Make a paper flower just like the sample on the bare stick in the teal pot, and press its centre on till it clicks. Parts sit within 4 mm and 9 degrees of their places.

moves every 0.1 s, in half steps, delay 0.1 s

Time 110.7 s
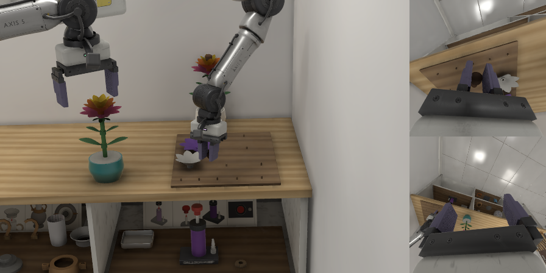C523 R439613566500600500415500447094e359577559 L492708701494599489411500545023e536601740

L428442516465494516500
L426442516465494516500
L426442514465494516500
L430442515465494516500
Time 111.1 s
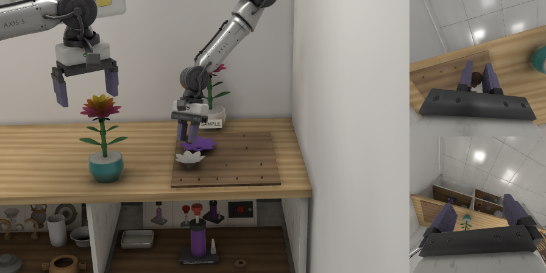C523 R439613566500600500415500447094e359577559 L477695704484592464409500541023e533596753

L430442515465494516500
L430442515465496514500
L428440514463496513500
L428438514463494513500
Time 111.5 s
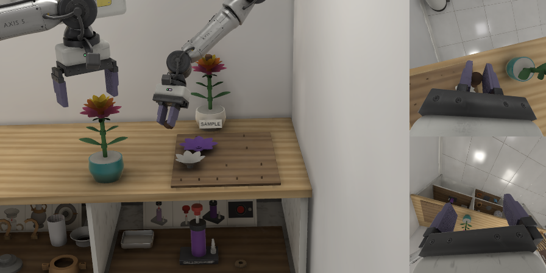C523 R439613566500600500415500447094e359577559 L462682708477577441407500537023e529594763

L430438515463494513500
L430440515463494513500
L430440515463494513500
L430440515464494511500
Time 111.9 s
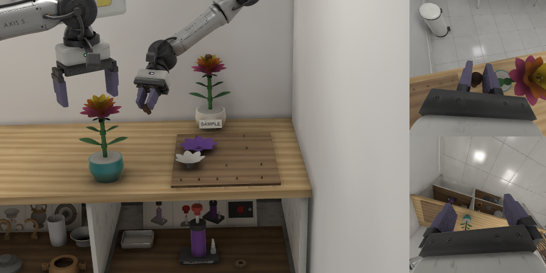C523 R439613566500600500415500447094e359577559 L446669711473557422405500532023e523596769

L429442517462494511500
L427452518462494511500
L422466521462496511500
L420478520464496509500
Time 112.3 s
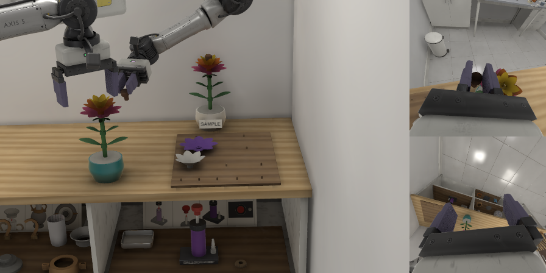C523 R439613566500600500415500447094e359577559 L431657715473531409404500528023e515603773

L420488520464494509500
L431494519471496509500
L451498514480498505500
L475500508489498501500
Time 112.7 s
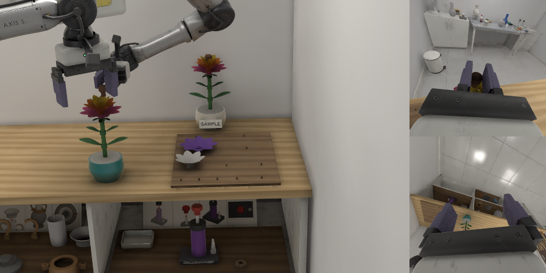C523 R439613566500600500415500447094e359577559 L417655719475509404403500525023e501616775

L491502502
L498502499
hold
hold
hold
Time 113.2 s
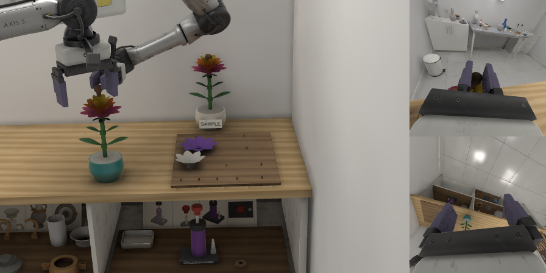C523 R439613566500600500415500447094e359577559 L413655720476504403403500524023e498618775

L500510500
L501518502
L502520501
L500518500
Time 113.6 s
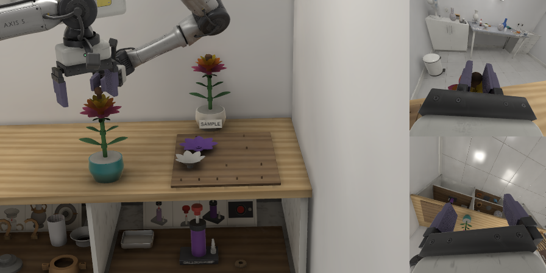C523 R439613566500600500415500447094e359577559 L414657720476504403403500524023e498619774

L500516500
L500512500
L500510500
L500508500
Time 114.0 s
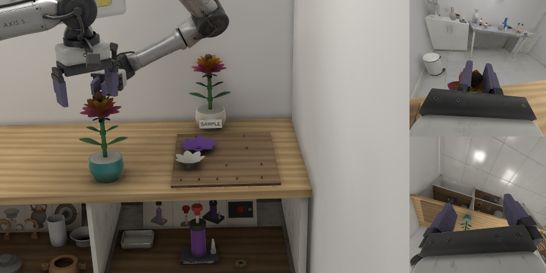C523 R439613566500600500415500447094e359577559 L414660720476504403403500524023e497620774

L500506500
hold
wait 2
L500500500499500502510
L500500500499500502508
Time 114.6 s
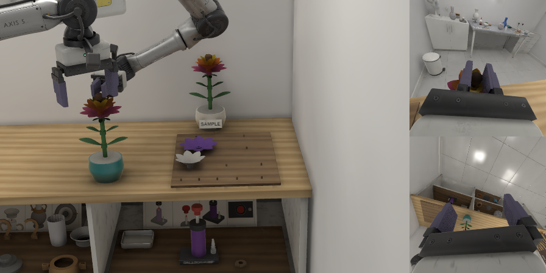C523 R439613566500600500415500447094e359577559 L414661720476504403403500524023e496621774

hold
hold
hold
hold
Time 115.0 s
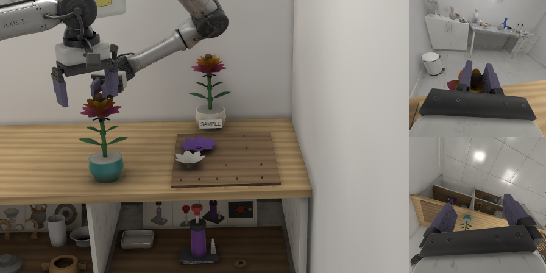C523 R439613566500600500415500447094e359577559 L414661720476504403403499524029e496621773

L500500500502500499500
L500500500507500498500
L500500500516500496500
L499498498524500494500
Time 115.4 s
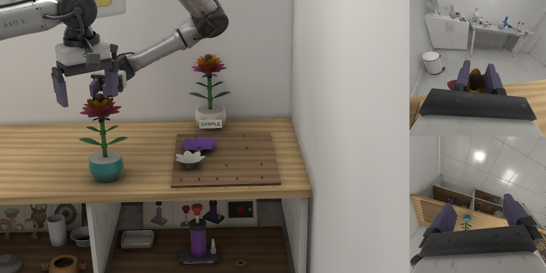C523 R439613566500600500415500447094e359577559 L414661720476505403403500524031e496620774

L501500498533500492500
L501504498536500491500
L500506500536500491500e504482516
L500506500533500492500
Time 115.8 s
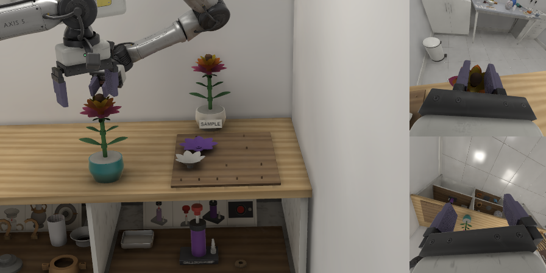C523 R439613566500600500415500447094e359577559 L414662720477525406403500524031e497615778

L500506500528500495500
L499504502519500497500
L500504500511502497500
hold
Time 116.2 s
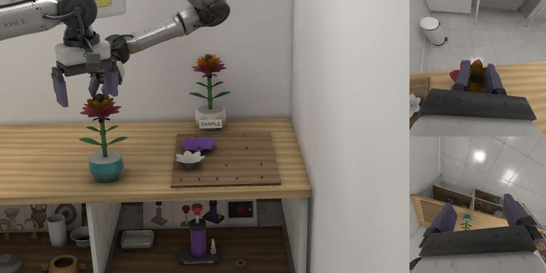C523 R439613566500600500415500447094e359577559 L414663720479548415403500524031e497613780

L500500500
hold
hold
L500500500500498500469
hold
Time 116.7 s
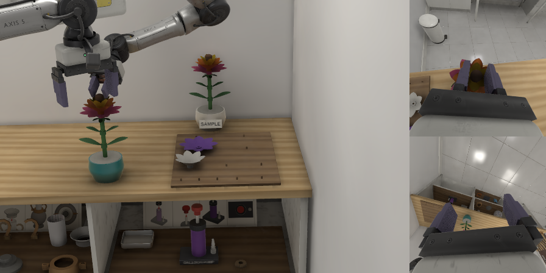C523 R439613566500600500415500447094e359577559 L413663720478550416403500525031e497613780

L500500500500500500500
hold
hold
hold
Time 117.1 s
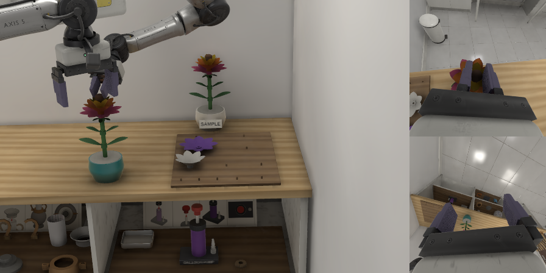C523 R439613566500600500415500447094e359577559 L413663720479550416403500524023e497613780

L500502500
L500506500
L500510500
L500514500
L500516500
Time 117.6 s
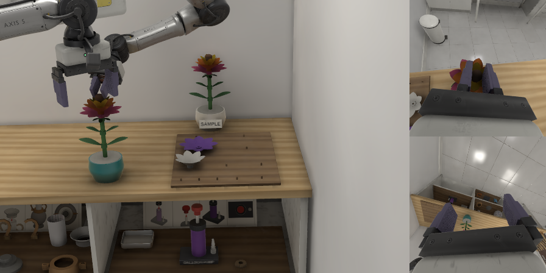C523 R440613566500600500415500447094e359577559 L413663720479549416403500524023e497613780

hold
hold
hold
L500504500
L500498500
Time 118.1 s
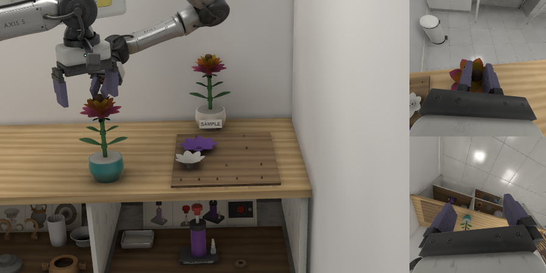C523 R440613566500600500415500447094e359577559 L413664720479549415403500524023e497613780

L500496500
hold
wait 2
L500496500
L500496500500500500510
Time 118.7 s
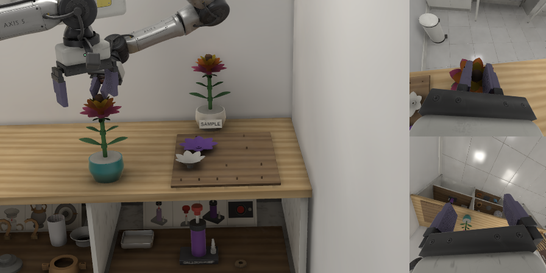C523 R439613566500600500415500447094e359577559 L413664720479550416403500524023e497613780

L500496500500500500506
hold
hold
hold
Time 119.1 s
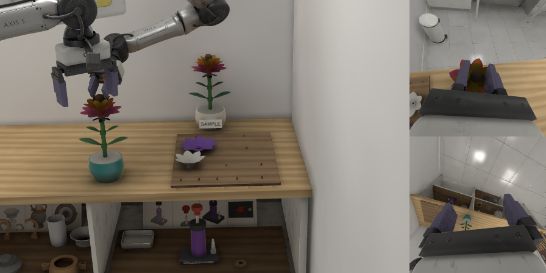C523 R439613566500600500415500447094e359577559 L413663720479550416403500524033e497613780

hold
L500492500
L500476500
L504458516
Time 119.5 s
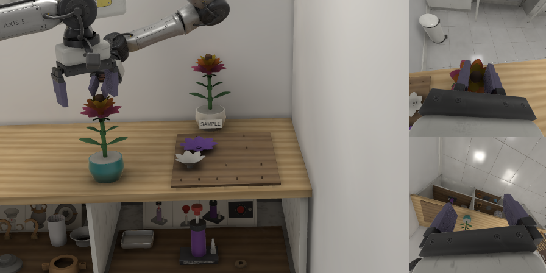C523 R439613566500600500415500447094e359577559 L413663720479550416403500524029e497613781

L510442540
L516440566
L519450584
L519464577
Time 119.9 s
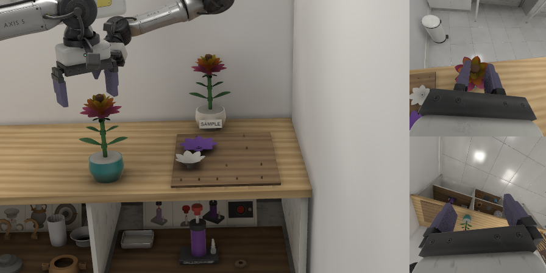C523 R439613566500600500415500447094e359577559 L416650730479550416403500525029e501604784

L514476555
L506488531
L503496513
hold
